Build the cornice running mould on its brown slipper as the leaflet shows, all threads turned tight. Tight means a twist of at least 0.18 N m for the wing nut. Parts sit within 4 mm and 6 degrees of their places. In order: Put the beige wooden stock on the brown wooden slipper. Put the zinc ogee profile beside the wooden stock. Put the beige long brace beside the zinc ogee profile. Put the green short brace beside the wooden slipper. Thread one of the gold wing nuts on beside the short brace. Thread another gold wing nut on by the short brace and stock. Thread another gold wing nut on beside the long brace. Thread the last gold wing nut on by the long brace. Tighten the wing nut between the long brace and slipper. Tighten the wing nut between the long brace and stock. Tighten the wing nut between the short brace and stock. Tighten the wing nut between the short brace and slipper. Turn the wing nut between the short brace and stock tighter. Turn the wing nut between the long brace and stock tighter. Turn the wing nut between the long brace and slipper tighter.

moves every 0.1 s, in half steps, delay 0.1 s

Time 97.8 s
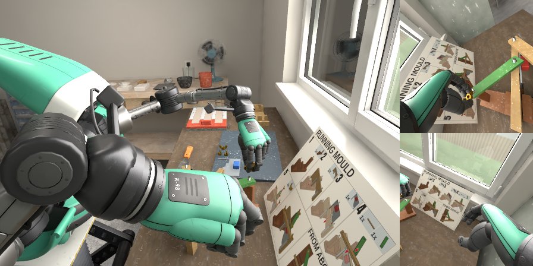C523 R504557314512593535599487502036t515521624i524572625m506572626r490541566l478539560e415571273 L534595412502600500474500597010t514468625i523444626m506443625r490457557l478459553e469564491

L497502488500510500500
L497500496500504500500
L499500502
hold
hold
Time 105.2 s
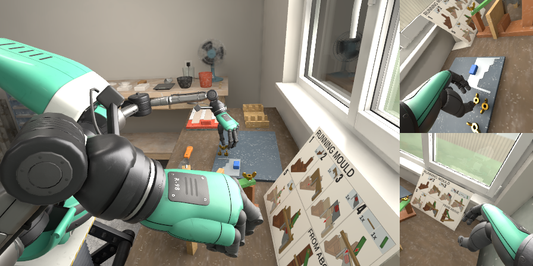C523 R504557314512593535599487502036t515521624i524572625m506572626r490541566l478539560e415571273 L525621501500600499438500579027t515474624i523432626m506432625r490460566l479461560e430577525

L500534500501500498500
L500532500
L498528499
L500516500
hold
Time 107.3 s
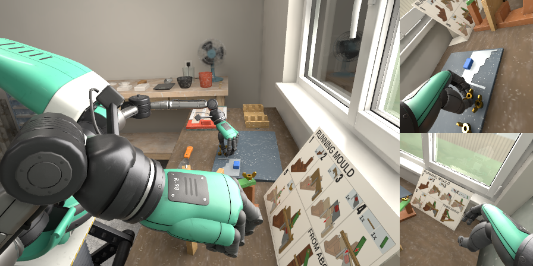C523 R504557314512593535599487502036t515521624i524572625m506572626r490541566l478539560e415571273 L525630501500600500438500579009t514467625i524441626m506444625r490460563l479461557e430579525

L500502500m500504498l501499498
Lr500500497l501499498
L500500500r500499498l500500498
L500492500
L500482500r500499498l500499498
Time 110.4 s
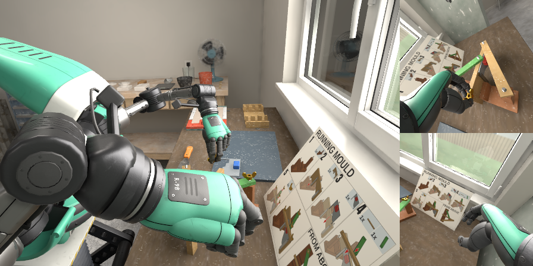C523 R504557315512593535599487502036t515521624i524572625m506572626r490541566l478539560e415571273 L506595427498600498467501595009t515467625i524441626m506444625r490457557l479458552e451567513

L474484395501514498500
L475490398501514498500e549478446
L476494405499512497500t501491498
L480506425499510497500
L487516448499508497500
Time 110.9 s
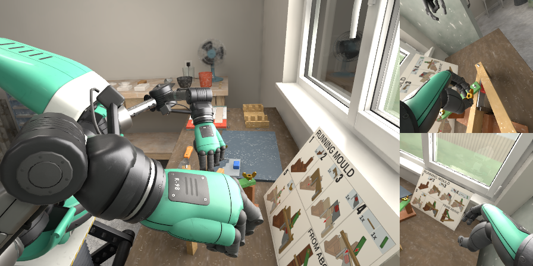C523 R504557314512593535599487502036t515521624i524572625m506572626r490541566l478539560e415571273 L500593402499600499478500598009t515467625i524441626m506444625r490457557l479458552e462563501

L494514475
hold
hold
hold
L502502501498500504500
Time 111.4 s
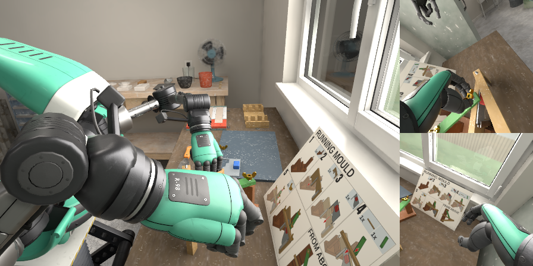C523 R504557315512593535599487502036t515521624i524572625m506572626r490541566l478539560e415571273 L498595396500600499482501598009t515467625i524442626m506444625r490457557l479458552e465564497

L506508501495500506500
L506512501495500506500
L502512501
L500512500
L498512499
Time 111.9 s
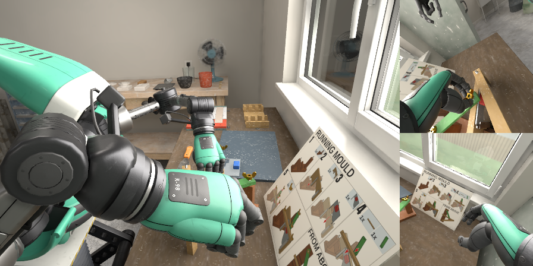C523 R504557315512593535599487502036t515521624i524572625m506572626r490541566l478539560e415571273 L499598395496600496482503598009t515467625i524442626m506444625r490457557l479458552e466566497

L500508500t501492498i499506499m500502500
L499502502500502500500i499505499m500501500r500501501l500501501
L500502500500512500500
L500502500500522500500t501491498i499506498m500502499
L500502500500532500500
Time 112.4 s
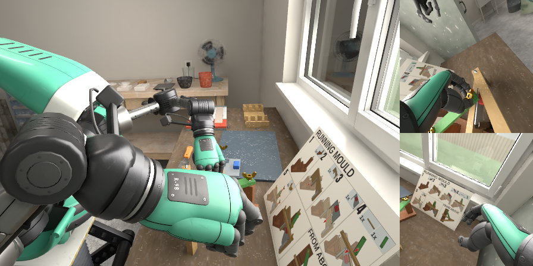C523 R504557314512593535599487502036t515521624i524572625m506572626r490541566l478539560e415571273 L499599395497600496485503599009t515467625i524441626m506444626r490458558l478459553e466567497

L500502500500536500500l501500499e515508478
L501502498500536500500r500499499
L501502498500534500500
L500502500500528500500
L500502500500522500500
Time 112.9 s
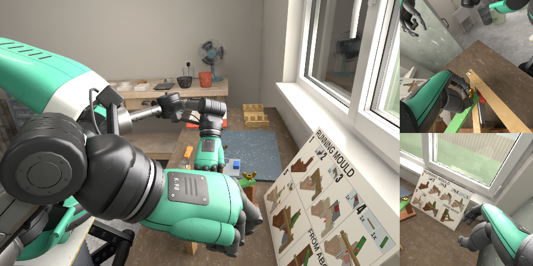C523 R504557314512593535599487502036t515521624i524572625m506572626r490541566l478539560e415571273 L499599395496600497515503599009t515467625i524441626m506444625r490458557l479459552e469570492

L500502500500514500500
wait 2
Lt500493498i499505498m500501499
Lt500498500i500502500m500501500
Lt500501500i500499500m500499500
Lt500501500i500499500
Lt500502500i500498500m500498500
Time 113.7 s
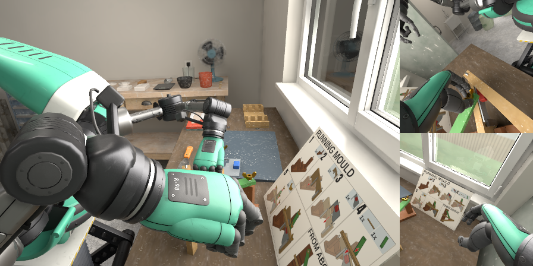C523 R504557314512593535599487502036t515521624i524572625m506572626r490541566l478539560e415571273 L499599395496600498525503597011t515468626i525441627m506444626r490458557l479459552e471571490

Lt500502500i500497500m500497500
Lt500505499i499494499m500493500r500501501l500500501
Lt500507499i499492499m500490500r500500503l500502503
Lt500504499i499494499r500500504l500501505
Li500497500r500501503
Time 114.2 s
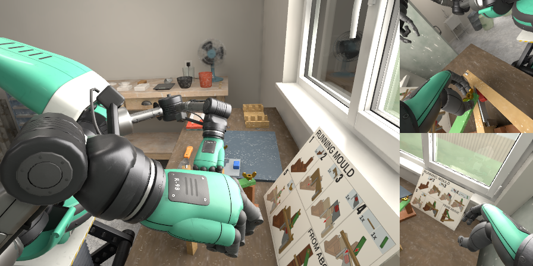C523 R504557314512593535599487502036t515521624i524572625m506572626r490541566l478539560e415571273 L499599395496600498525503597023t515473625i524434626m506436625r490458559l478460553e471571490

Lr500500502l501500503
Li500501500r500500502l500500502
L500496500i500501500r500500502
L500482500r500500502l500500502
L500466500r500500502
L500458500
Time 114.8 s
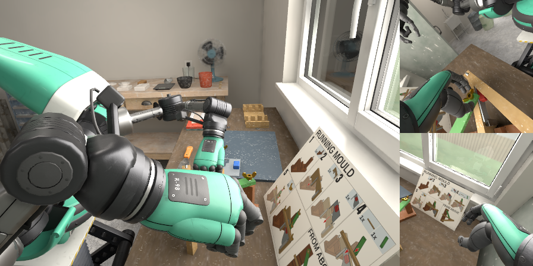C523 R504557314512593535599487502036t515521624i524572625m506572626r490541566l478539560e415571273 L499598395496600498525503597028t515475624i524432625m506432625r490459564l478461559e471571489

L498460499r500501501e501474494
L498474499r500501501e500480496
hold
hold
hold
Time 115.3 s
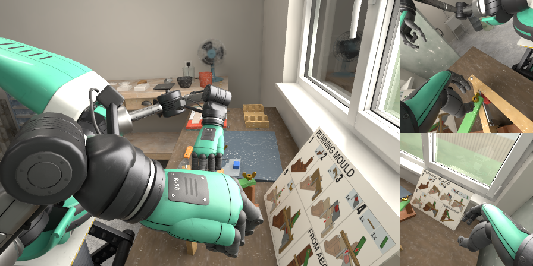C523 R504557314512593535599487502036t515521624i524572625m506572626r490541566l478539560e415571273 L499590395496600498525503597028t515475624i524432625m506432625r490459566l478461560e471566488

hold
hold
L503492521503492499500
L508488545503484499500
L512494574501476498500
L514508593500470500500
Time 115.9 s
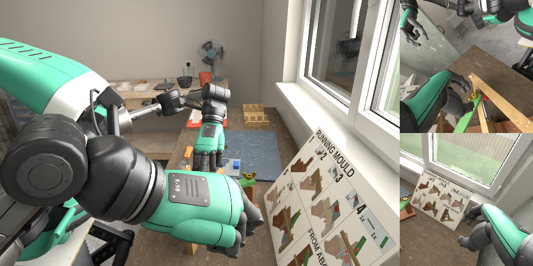C523 R504557314512593535599487502036t515521624i524572625m506572626r490541566l478539560e415571273 L500589400496600499520502598028t515475624i524432625m506432625r490459566l478461560e469566492

L515516604502464501500e439506580
L517522605503462499500
L515522604503462499500
L515526604502464501500
L516526602502464501500
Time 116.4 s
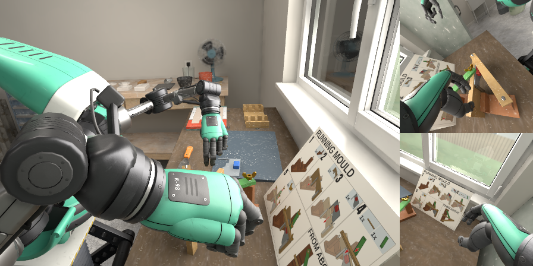C523 R504557314512593535599487502036t515521624i524572625m506572626r490541566l478539560e415571273 L505594429497600498485501599028t515475624i524432625m506432625r490459566l478461560e450570514

L516528602503462499500
L516530602503462499500
L516530602503462499500e431506534
L516530602503462499500e434504529
L516530602503464499500e442506521
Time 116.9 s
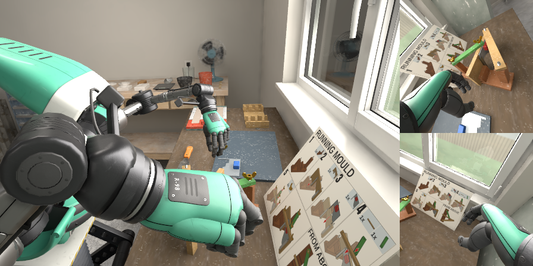C523 R504557314512593535599487502036t515521624i524572625m506572626r490541566l478539560e415571273 L509601453498600499455500589028t515475624i524432625m506432625r490459566l478461560e435573523

L516532602502464501500
L516534602501462498500
L515536602501462498500
L515534600501462498500
L518536599502464501500
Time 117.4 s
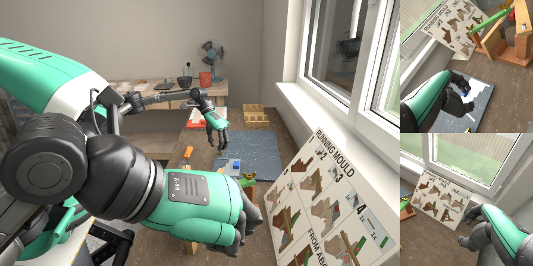C523 R504557314512593535599487502036t515521624i524572625m506572626r490541566l478539560e415571273 L514611483499600499425501566028t515475624i524432625m506432625r490459566l478461560e419575528

L515536595502466501500
L511532576503472499500
L507526556501478498500
L504514529
hold
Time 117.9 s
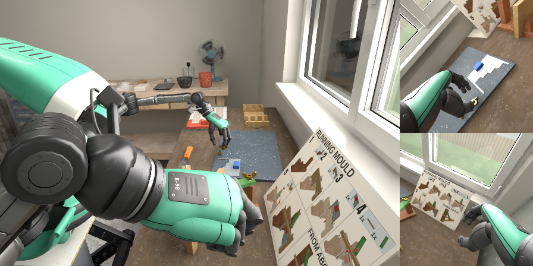C523 R504557315512593535599487502036t515521624i524572625m506572626r490541566l478539560e415571273 L517618502500600499411500546028t515475624i524432625m506432625r490459566l478461560e414576529

hold
hold
L500514500
L502530501501500498500
L501536503
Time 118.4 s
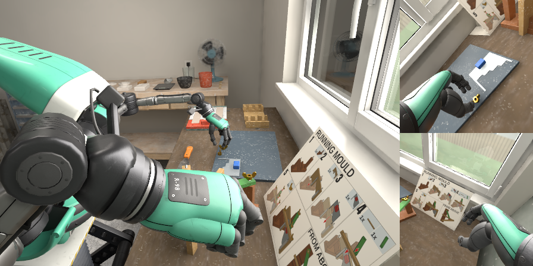C523 R504557314512593535599487502036t515521624i524572625m506572626r490541566l478539560e415571273 L518620504500600499411500545028t515475624i524432625m506432625r490459566l478461560e414576529

L500534500
L498532499
L498528499
L500518500
L500506500
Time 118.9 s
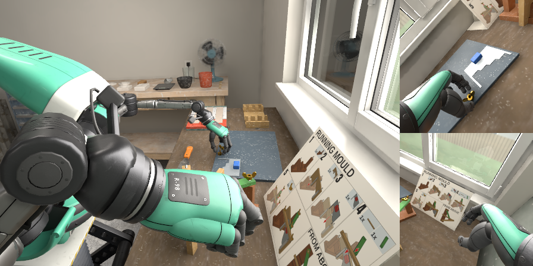C523 R504557314512593535599487502036t515521624i524572625m506572626r490541566l478539560e415571273 L518629504500600499411501545028t515475624i524432625m506432625r490459566l478461560e414577529

hold
Lt500497500i500503500m500503500
Lt500495500i500505500m500505500
Li500505500m500505500
Lt500496500i500506500m500505500
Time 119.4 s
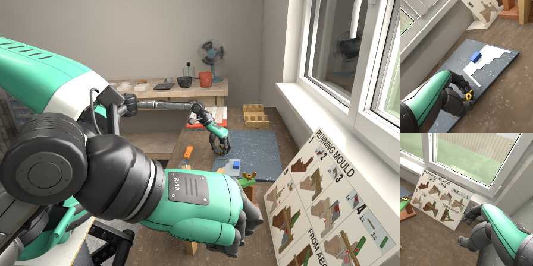C523 R504557314512593535599487502036t515521624i524572625m506572626r490541566l478539560e415571273 L518630504501600499411501545019t515471624i524436626m506436625r490459566l478461560e414577529

Lt500496500i500506500m500505500
Lt500496500i500506500m500505500
Lt500496500i500506500m500505500
Lt500501500i500501500m500505500
Lt500497499i499503499m500501499
